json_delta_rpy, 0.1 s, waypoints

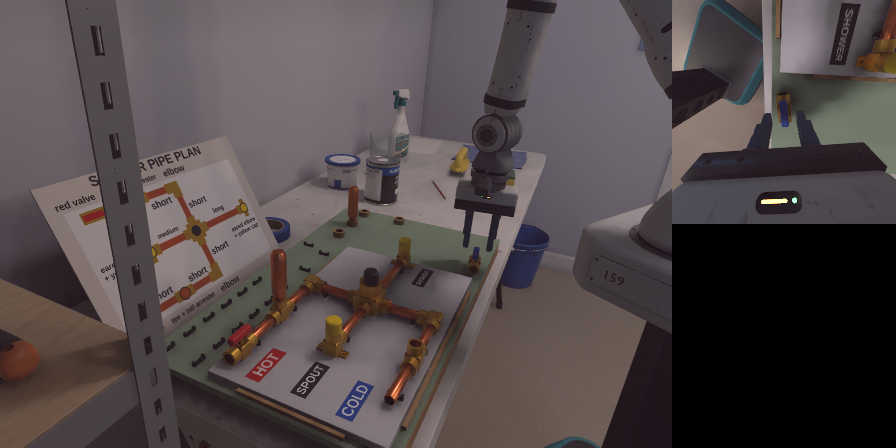R 136 -322 101, 0 0 -100, 63 -78 0, 34. Base. Camera 832 246 509, -49 -77 -40, -85 52 3

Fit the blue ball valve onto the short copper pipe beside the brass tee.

{"arm": {"position": {"x": -0.2, "y": -0.6, "z": -0.6}, "rotation": {"roll": 0.0, "pitch": -0.1, "yaw": -0.5}}, "base": {"forward": 1.0, "left": 0.0, "turn_left": 0.0}}
